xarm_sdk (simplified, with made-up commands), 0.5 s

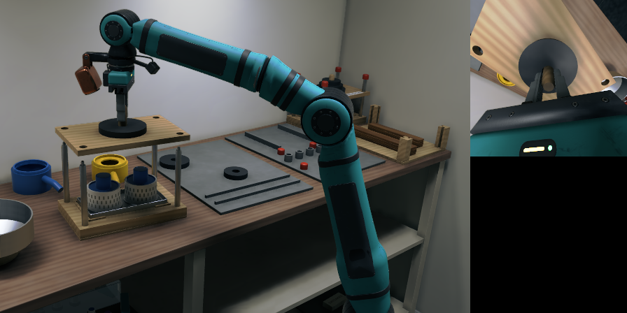R 470 570 286, 0 0 -100, -92 40 0, 22. Base. Camera -971 903 749, 85 -39 -36, -40 -92 6
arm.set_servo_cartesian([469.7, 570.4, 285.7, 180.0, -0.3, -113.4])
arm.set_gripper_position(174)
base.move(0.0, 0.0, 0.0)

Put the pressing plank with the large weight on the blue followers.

arm.set_servo_cartesian([466.3, 575.9, 282.1, 180.0, -0.3, -113.3])
arm.set_gripper_position(2)
base.move(0.0, -0.1, 0.0)
